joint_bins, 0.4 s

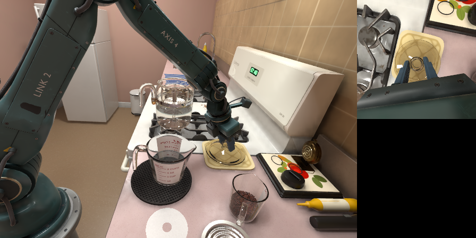R joints 19 28 107 0 20 0, 507 -169 970, 40 -13 -91, -32 -95 0, 35. Camera 48 -372 1308, 64 60 -47, 70 -71 5

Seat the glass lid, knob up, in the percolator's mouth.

128 111 115 128 158 128 65
